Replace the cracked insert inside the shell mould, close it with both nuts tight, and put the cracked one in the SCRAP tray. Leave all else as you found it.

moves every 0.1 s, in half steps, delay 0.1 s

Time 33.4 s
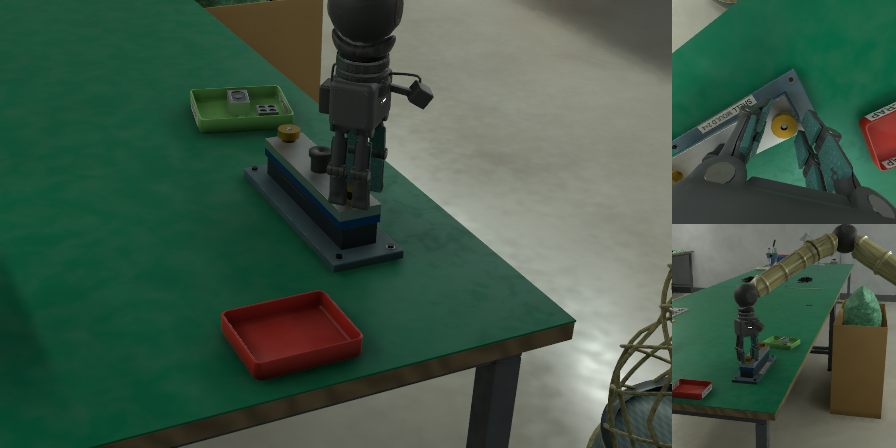C528 R514655564500600500456500410042e555547665

R500500500500596500500e533462461
R498500500500580500500
R500498500500548500500
R500498500
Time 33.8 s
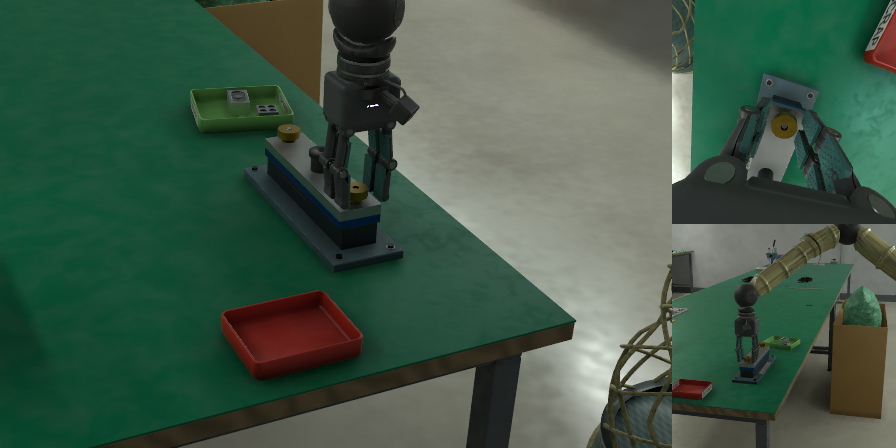C528 R514655564500600500408500461042e562539658

hold
R500500500500498500460
R502500500500500500460
R502500500500500500460
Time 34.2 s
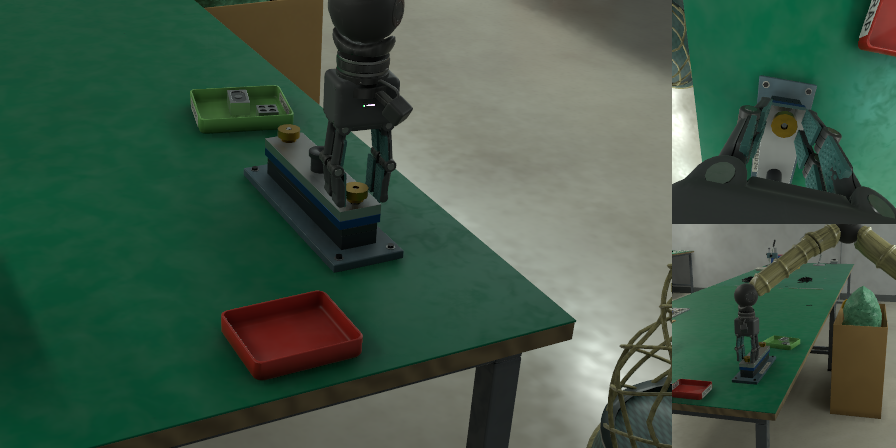C528 R514654564500600500405500468042e563538657

R502500500502500500470
R502500500502496500500
R502500500500472500500
R502500500500442500500
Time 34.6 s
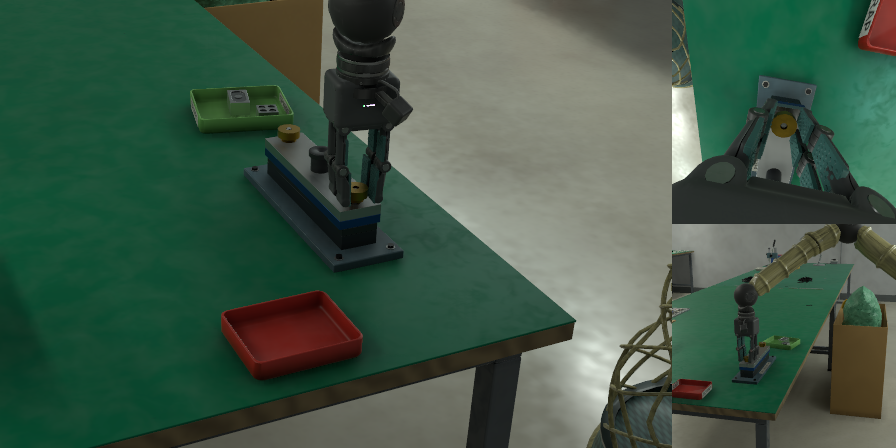C528 R513654564500600500406500467029e563538657

R502500500500414498500
R502500500500398498500
R502500500500390498500
R502500500500388498500
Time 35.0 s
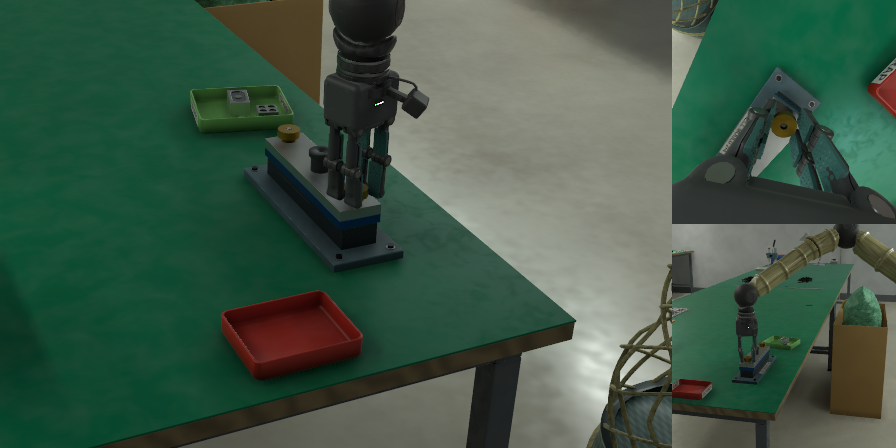C528 R514654564499600500439500421029e557545663

R502498500500388498500
R502498500500390498500
R502498500500390498500
R502498500500390498500
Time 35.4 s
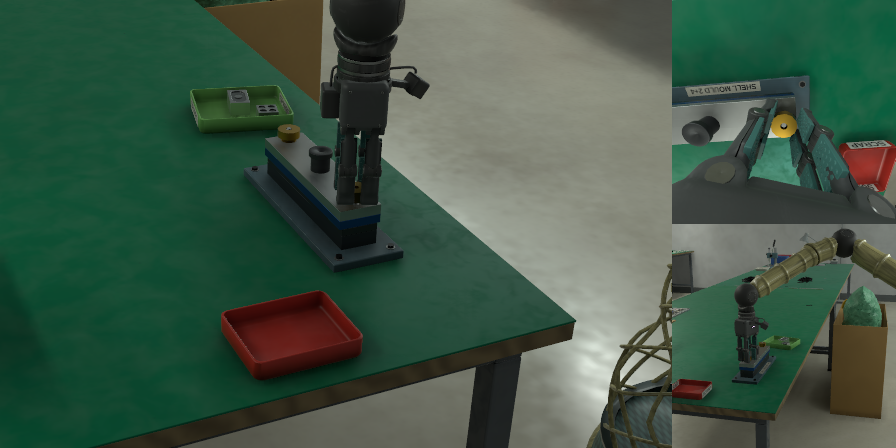C528 R514654564499600500528500404029e550557672

R502498500500390498500
R502498500500392498500e483534513
R502498500500396498500
R502498500500396500500
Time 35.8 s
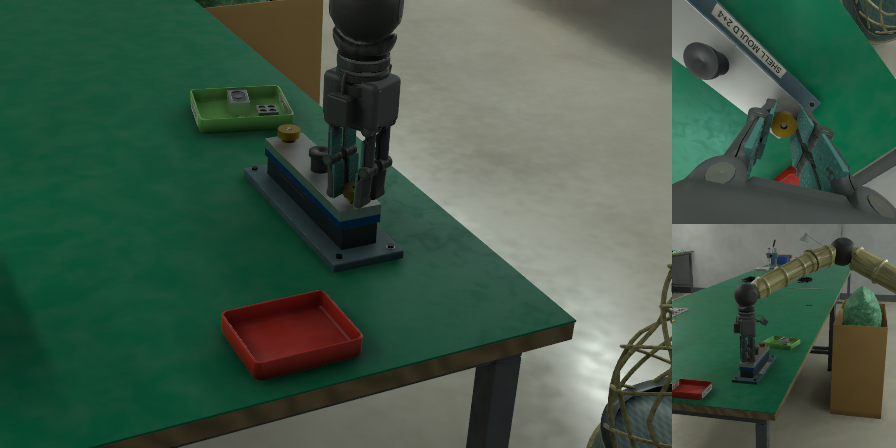C528 R514654564500600500584500446029e547563674

R502498500500394500500
R502498500500394498500
R502498498500396498500
R502498498500396500500
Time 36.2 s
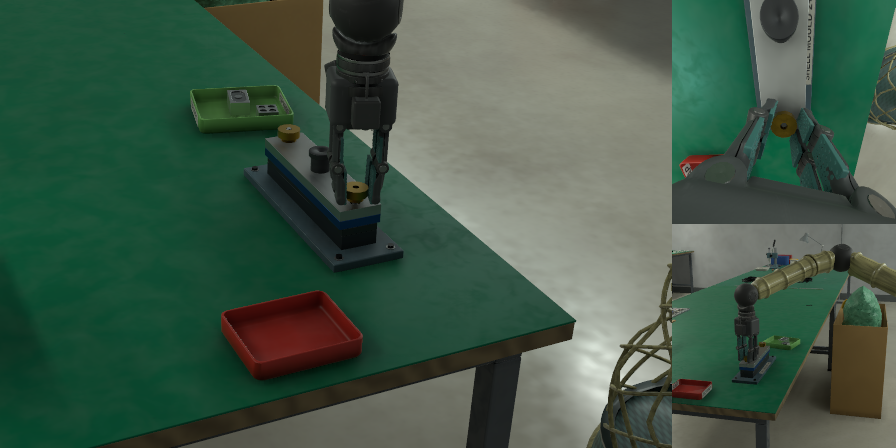C528 R514654564500600500597500522029e544570677

R504498500500394500500
R504498500500394498500
R504498500500394498500
R504498500500394500500
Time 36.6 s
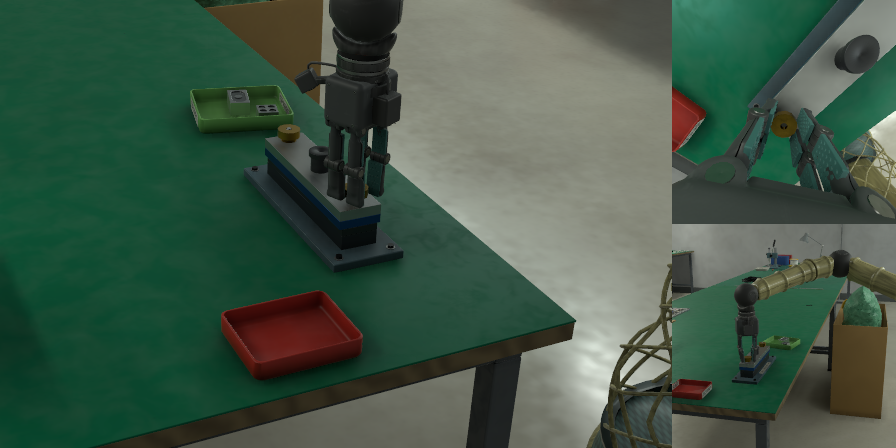C528 R514654564500600500553500585029e542576679

R504498500500396500500
R504496500500396498500
R504496500500398498500
R504496500500410500500
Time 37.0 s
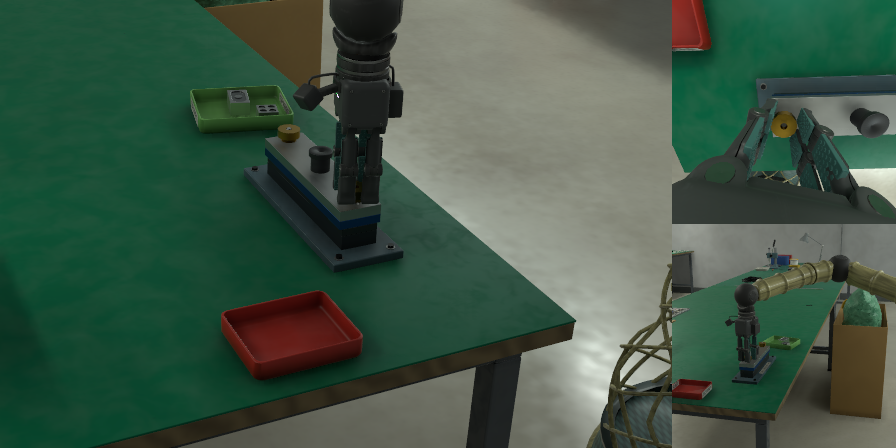C528 R514654564500600500477500597029e541581680

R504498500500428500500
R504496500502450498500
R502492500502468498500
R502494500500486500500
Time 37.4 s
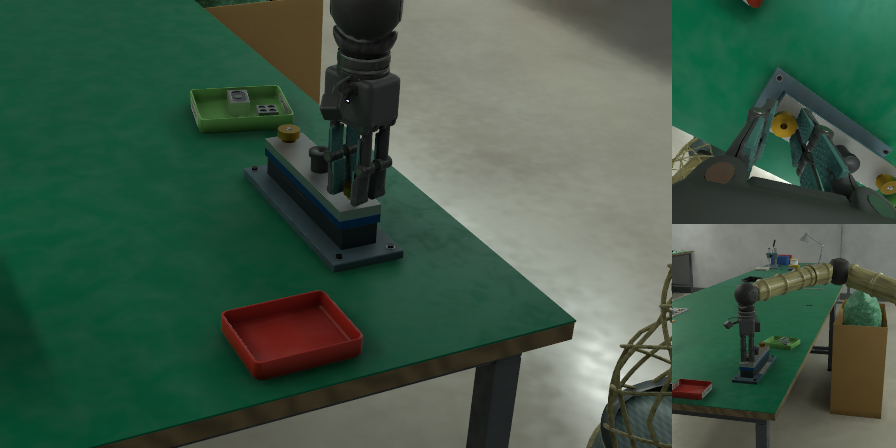C528 R514654564500600500429500570029e540584680

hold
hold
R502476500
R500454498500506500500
